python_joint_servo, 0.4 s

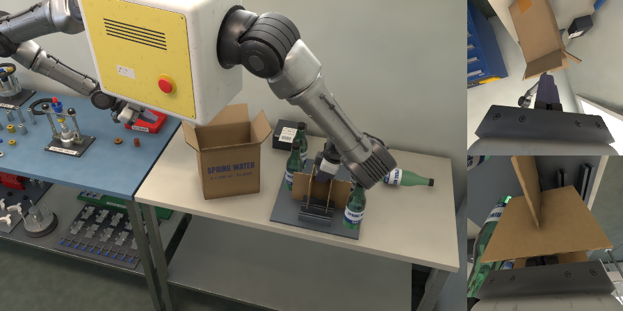R joints 13 41 -49 82 56 -60 102, 364 -288 997, -6 24 -97, -98 -22 0, 3. L joints -34 71 -36 124 30 2 141, 187 258 1169, 41 -70 -58, 89 16 44, 0. Torso joints 759. Base. Camera -701 -592 2039, 64 39 -66, 50 -87 -3
right.servo_j([0.219, 0.715, -0.860, 1.434, 0.978, -1.047, 1.780])
right.gripper.move(0.003)
left.servo_j([-0.590, 1.247, -0.630, 2.171, 0.516, 0.033, 2.460])
left.gripper.move(0.000)
torso.move(0.759)
base.move(0.000, 0.000, 0.000)

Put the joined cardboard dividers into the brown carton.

right.servo_j([0.216, 0.756, -0.845, 1.520, 0.981, -1.090, 1.822])
right.gripper.move(0.000)
left.servo_j([-0.585, 1.245, -0.634, 2.170, 0.515, 0.031, 2.460])
